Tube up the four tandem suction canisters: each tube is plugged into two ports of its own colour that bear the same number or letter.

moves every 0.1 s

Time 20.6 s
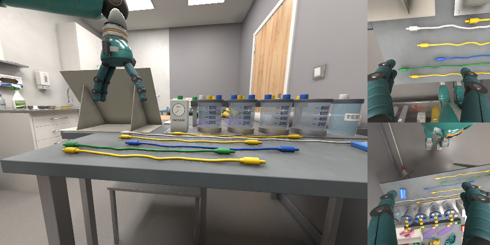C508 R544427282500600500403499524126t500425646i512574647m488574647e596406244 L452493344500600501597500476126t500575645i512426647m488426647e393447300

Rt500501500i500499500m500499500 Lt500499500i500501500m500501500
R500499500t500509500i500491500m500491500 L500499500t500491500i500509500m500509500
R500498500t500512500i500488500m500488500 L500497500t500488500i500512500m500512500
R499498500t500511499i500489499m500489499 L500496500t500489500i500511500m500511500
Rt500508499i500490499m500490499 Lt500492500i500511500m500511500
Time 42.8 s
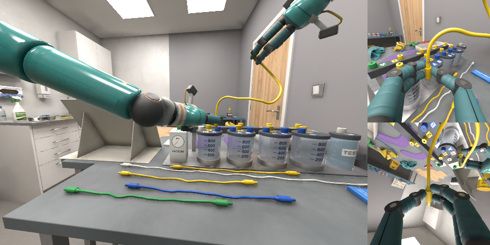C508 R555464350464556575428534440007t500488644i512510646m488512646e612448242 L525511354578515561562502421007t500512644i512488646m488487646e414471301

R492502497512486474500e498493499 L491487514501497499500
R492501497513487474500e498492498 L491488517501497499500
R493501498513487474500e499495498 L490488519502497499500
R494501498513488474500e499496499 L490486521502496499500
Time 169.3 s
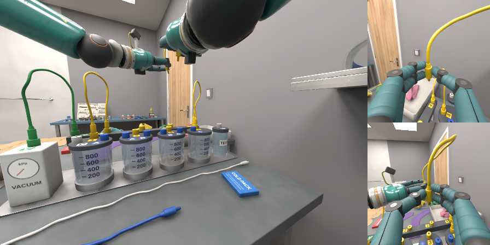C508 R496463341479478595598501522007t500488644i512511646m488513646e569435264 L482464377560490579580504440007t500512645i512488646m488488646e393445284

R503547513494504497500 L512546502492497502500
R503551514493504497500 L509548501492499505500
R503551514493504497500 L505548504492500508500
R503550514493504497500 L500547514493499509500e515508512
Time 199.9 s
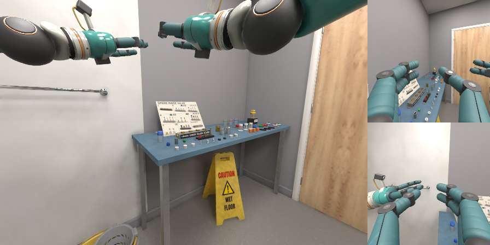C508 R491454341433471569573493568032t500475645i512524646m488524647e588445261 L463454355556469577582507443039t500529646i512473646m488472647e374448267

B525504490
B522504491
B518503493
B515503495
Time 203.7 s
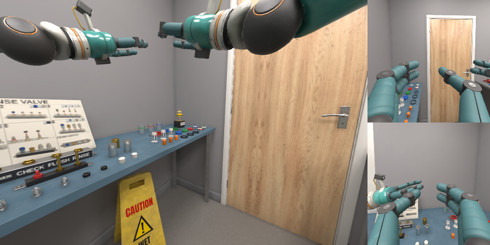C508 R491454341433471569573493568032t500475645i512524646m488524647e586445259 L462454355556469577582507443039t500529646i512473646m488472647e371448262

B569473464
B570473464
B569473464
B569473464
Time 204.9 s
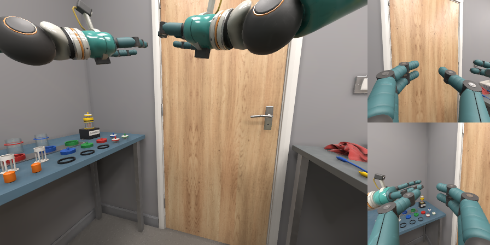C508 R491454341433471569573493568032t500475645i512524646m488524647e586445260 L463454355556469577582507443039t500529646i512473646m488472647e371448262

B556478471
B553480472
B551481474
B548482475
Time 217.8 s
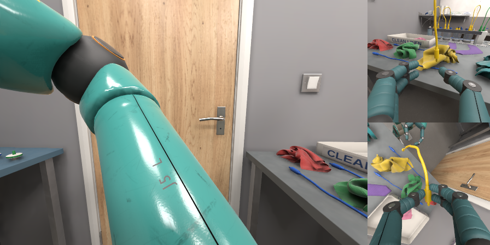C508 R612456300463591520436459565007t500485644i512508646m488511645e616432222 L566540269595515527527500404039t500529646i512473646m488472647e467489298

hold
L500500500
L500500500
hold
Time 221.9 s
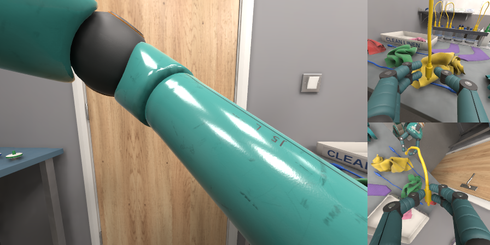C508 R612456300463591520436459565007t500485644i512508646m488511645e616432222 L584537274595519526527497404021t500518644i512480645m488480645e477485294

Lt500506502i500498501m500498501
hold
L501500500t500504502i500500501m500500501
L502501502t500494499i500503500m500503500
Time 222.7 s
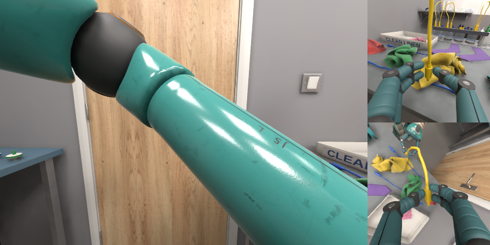C508 R612456300463591520436459565007t500485644i512508646m488511645e616432222 L585537275595519526527497404016t500516644i512483646m488483646e477485293

Lt500499501i500502501m500502501
Lt500496500i500505500m500505500
Lt500495500m500506500
Lt500496500i500505500m500506500
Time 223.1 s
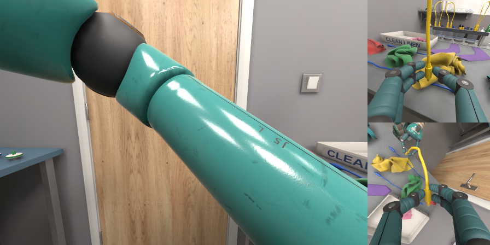C508 R612456300463591520436459565007t500485644i512508646m488511645e616432222 L585537275595519526527497404012t500515645i512486647m488486647e477485293

Lt500501500i500505500m500501500
Lt500499500i500501500m500502499
Lt500488495i500507497m500510496
Lt500477489i500515493m500518492
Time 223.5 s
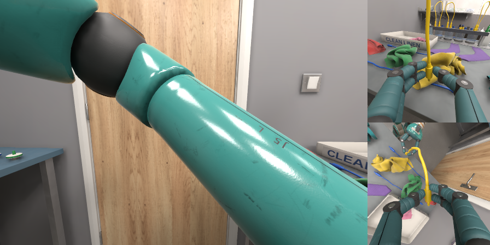C508 R612456300463591520436459565007t500485644i512508646m488511645e616432222 L585537275595519526527497404010t500515646i512488647m488487647e477485293

Lt500471483i500521489m500523489
Lt500472484i500522489m500523488
hold
hold
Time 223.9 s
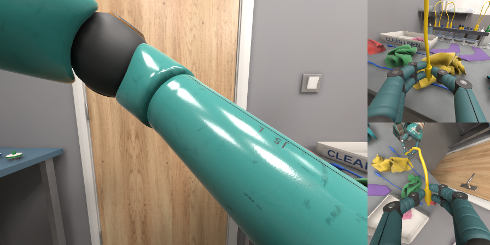C508 R612456300463591520436459565007t500485644i512508646m488511645e616432222 L585537275595519526527497404006t500512644i512489646m488488647e477485293

R499500501501498498500 L498499503m500523489
R497500502503495496500 L496496506500499500500
R493500503505491493500 L493493510500498500500
R491500504506487490500 L491490514500497500500
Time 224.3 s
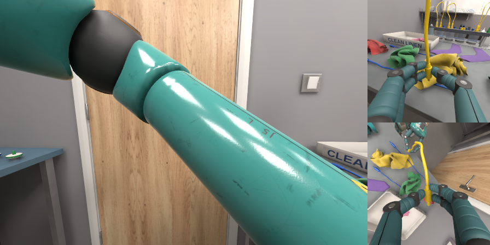C508 R611456301467592522429461558007t500485644i512508646m488511645e616432221 L583536278594519528529497404006t500512644i512489646m488488647e475484295

R489500505508482487500 L488487518501497500500
R488501506509479485500 L485485521501497500500
R487501506509477483500e498496495 L484484523500496499500
R486501506509477483500e497493495 L485484523500496499500
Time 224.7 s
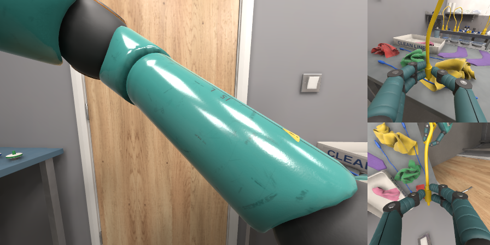C508 R606456304481595526408474529007t500485644i512508646m488511645e616430220 L577529287593519533534498406006t500512644i512489646m488488647e468478298

R486500506509477483500 L485484522500496500500
R487501506508477483500 L485485522500496500500
R488500506508476483500 L485484523501496499500
R488501506508477483500 L485485522501496499500
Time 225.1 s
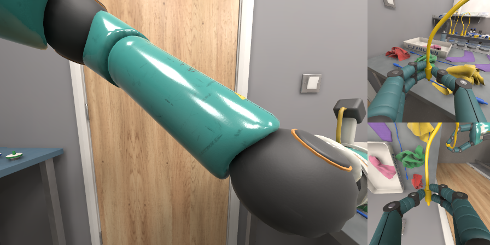C508 R601456307496594534400498492007t500485644i512508646m488511645e615429218 L570523297591518538539498408006t500512644i512489646m488488647e461472301

R487501506507477482500 L485485522500496500500
R487501505507477482500 L485484522500496500500
R486501506506476482500 L485484523500496499500
R487502506506476482500e499498499 L485485523500496500500
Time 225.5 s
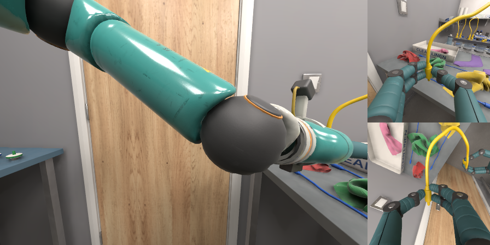C508 R595457310507589544413527459007t500485644i512508646m488511645e616429218 L563516307588517544545498411006t500512644i512489646m488488647e453466303

R487502506506477482500e499497497 L484484522501496500500
R487501505505478481500 L484483522501495499500
R486500506505478481500 L484484523500495499500
R485501508506478481500 L484484523500495499500
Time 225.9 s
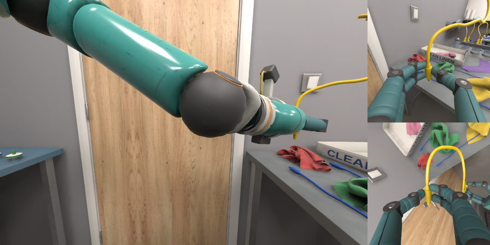C508 R589457313515582555443553437007t500485644i512508646m488511645e616428217 L556508317585516550551498414006t500512644i512489646m488488647e445460303

R485501508506479480500 L483484522501495499500
R485500508506479480500 L482483522501494499500
R483500509507479480500 L481482523501494499500
R483500510508480480500 L480482524501493499500
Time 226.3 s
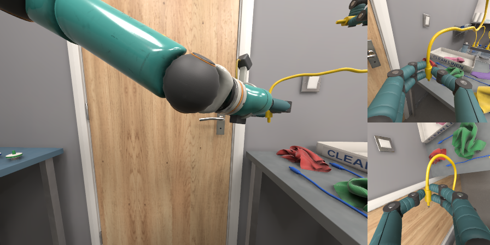C508 R583457317519570568484571431007t500485644i512508646m488511645e616428218 L548501327581514557558499418006t500512644i512489646m488488647e437454302

R482500510508481480500e497498503 L479483524501492499500
R481500511508482481500e497498504 L479482523501492498500
R480499512508482480500e497499506 L479481522501492498500
R480499512508483479500e496499508 L479482522501492498500
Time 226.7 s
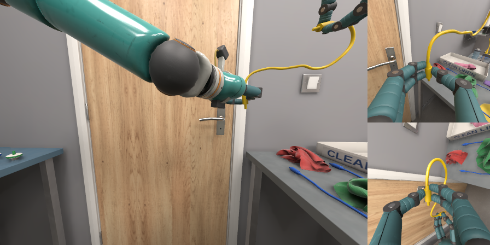C508 R574456322517555581526577442007t500485644i512508646m488511645e615428219 L539493337574512566567498426006t500512644i512489646m488488647e430450300

R479500513508484479500 L479482522502492498500
R477500514508485479500 L478481522502491498500
R476499515509487478500 L478480522502491499500
R475498516511489478500 L479480521502491499500
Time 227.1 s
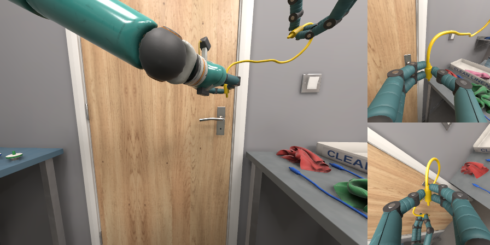C508 R564456329514539591562568461007t500485644i512508646m488511645e612428225 L529485347565508575576499435006t500512644i512489646m488488647e425446298

R474499517512489478500 L478479520502490498500
R473499518512489479500 L477479521502489498500
R473499518513490479500 L477478521502489498500
R473499519514490480500 L477478522502489498500
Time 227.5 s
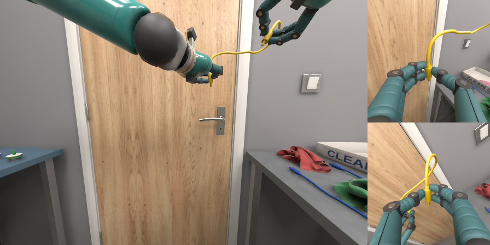C508 R552455337508518598586549484007t500485644i512508646m488511645e606429235 L518475356553504585585498447006t500512644i512489646m488488647e421442296

R472499519515490481500e485505523 L477478522502490498500
R472499519515491482500t500519492i500483492m500488495e486507523 L477477522502490498500
R472498518516491483500t500518492e486511524 L476478521502489499500
R473499518515491484500t500519492 L478479520502490499500
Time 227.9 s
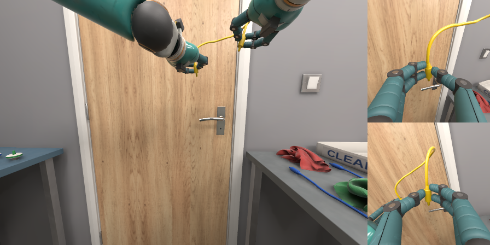C508 R540453345496495600597524505007t500486644i512508646m488511645e600432246 L508465366539501592592497462006t500512644i512489646m488488647e418438294

R477497516514493486500t500518492 L481481518502491498500
R482498512512495489500 L485484514502493498500e500493496
R488500508508496493500 L490491509501495499500
R493500505505498496500 L494494505
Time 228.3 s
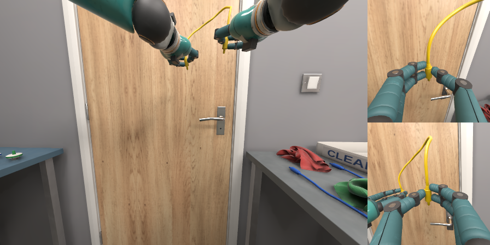C508 R531452351486479597599505516007t500486644i512508646m488511645e595436252 L501458373528497596596496472006t500512644i512489646m488488647e418436292

R497501502502499498500 L498499503500499500500
L499499501
hold
hold
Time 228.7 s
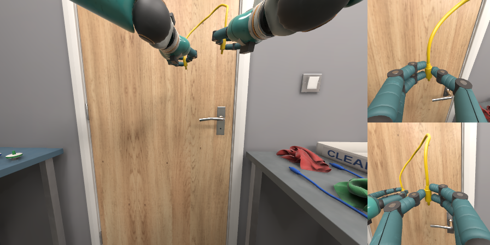C508 R530452351484478596599503517007t500486644i512508646m488511645e595437253 L500458373527497596596496472006t500512644i512489646m488488647e418436292

hold
B498500501
B493501502
B488502503
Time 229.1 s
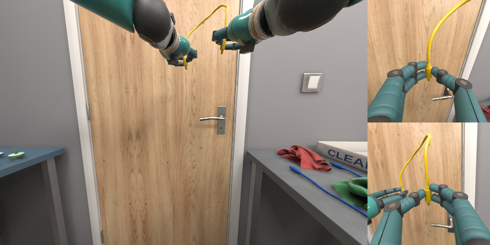C508 R530453351484478596599503517007t500486644i512508646m488511645e595437253 L500458374527498596596496472006t500512645i512489646m488488647e418436292

B483503505
B479503506
B474504507
B470505509
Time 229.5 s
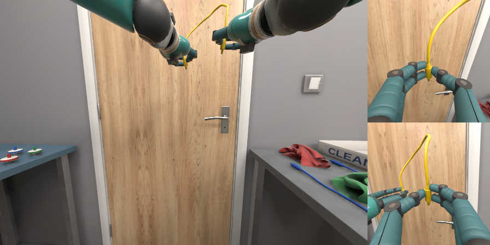C508 R530453351484478596599503517007t500486644i512508646m488511645e595437254 L500458373528498596596496472006t500512645i512489646m488488647e419436294

B466505510
B461506511
B457507512
R500500499 B453507514
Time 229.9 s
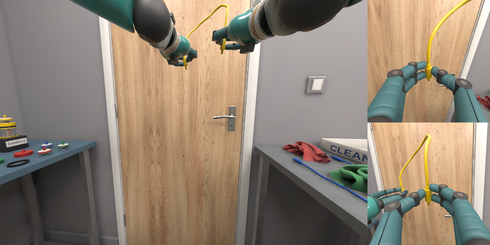C508 R530452351484478596599503517007t500486644i512508646m488511645e596437255 L500458373528497596596496472006t500512645i512489646m488488647e419436295

B450507515
B447508515
B444508516
B441508517
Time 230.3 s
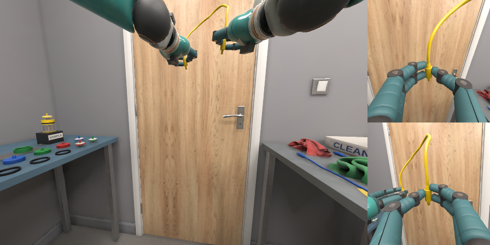C508 R530453351484478596599503517007t500486644i512508646m488511645e596437255 L500458373528497596596496472006t500512645i512489646m488488647e420436295

B437509518
B435510519
B433510519
B431510520
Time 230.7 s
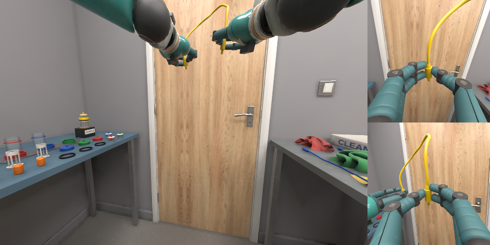C508 R530452351484478596599503517007t500486644i512508646m488511645e597437256 L500458373528497596596496472006t500512645i512489646m488488647e420436296

B429510520
B428510521
B427510521
B427510521
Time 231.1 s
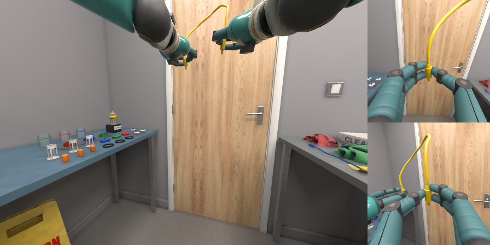C508 R530452351484478596599503517007t500486644i512508646m488511645e597437256 L500458373528497596596496472006t500512645i512489646m488488647e420436297

B427510521
B427510521
B427511521
B428511521
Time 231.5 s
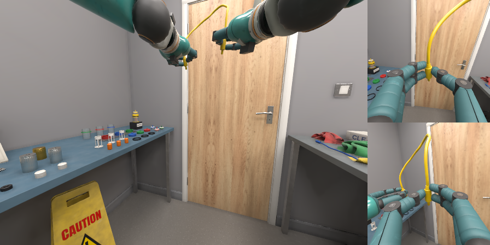C508 R530452351484478596599503517007t500486644i512508646m488511645e597437256 L500458373528497596596496472006t500512645i512489646m488488647e420436297

B428510521
B429510520
B432510520
B434509519
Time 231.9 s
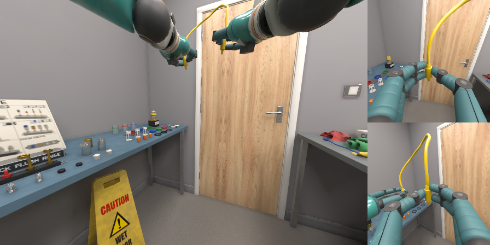C508 R530452351484478596599503517007t500486644i512508646m488511645e597437256 L500458373528497596596496472006t500512645i512489646m488488647e420436296

B435509519
B437509518
B440509517
B444508516
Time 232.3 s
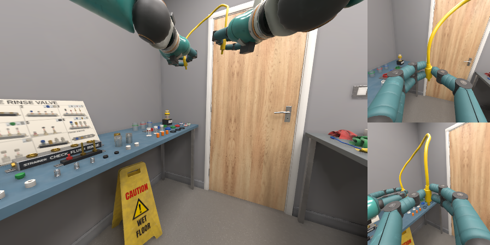C508 R530452351484478596599503517007t500486644i512508646m488511645e597437256 L500458373528497596596496472006t500512645i512489646m488488647e420436296

B447508516
B450507515
B454507513
B458507512
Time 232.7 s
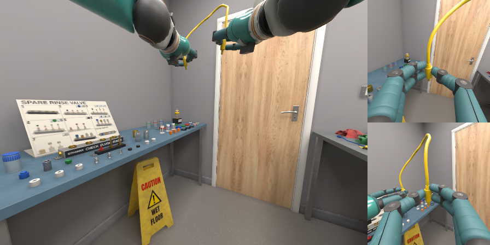C508 R530452351484478596599503517007t500486644i512508646m488511645e596437255 L500458373528497596596496472006t500512645i512489646m488488647e419436295

B462506511
B466505510
B470504508
B474504507
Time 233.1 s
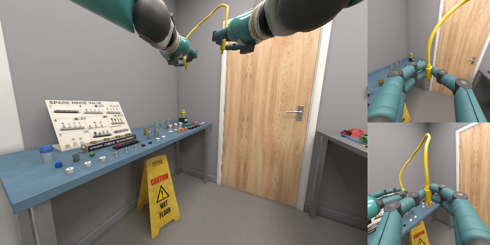C508 R530452351484478596599503517007t500486644i512508646m488511645e596437255 L500458373528497596596496472006t500512645i512489646m488488647e419436294

B479503506
B484503505
B489502504
B494501502
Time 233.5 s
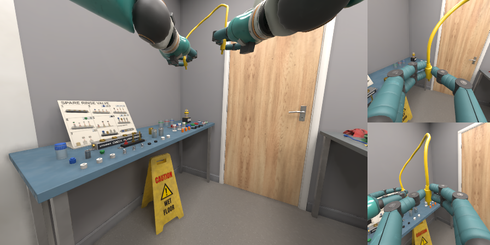C508 R530452351484478596599503517007t500486644i512508646m488511645e595437254 L500458373528497596596496472006t500512645i512489646m488488647e418436293

hold
B499499500
B498497500
B496495500
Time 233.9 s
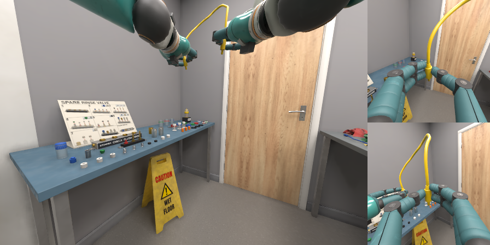C508 R530453351484478596599503517007t500486644i512508646m488511645e595437253 L500458373528498596596496472006t500512645i512489646m488488647e418436292

B495493501
B494491501
B492490501
B491488501
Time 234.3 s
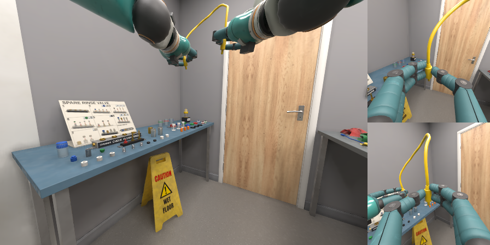C508 R530453351484478596599503517007t500486644i512508646m488511645e594437254 L500458373528498596596496472006t500512645i512489646m488488647e417436293

B490486502
B489484502
B488482502
B487481502
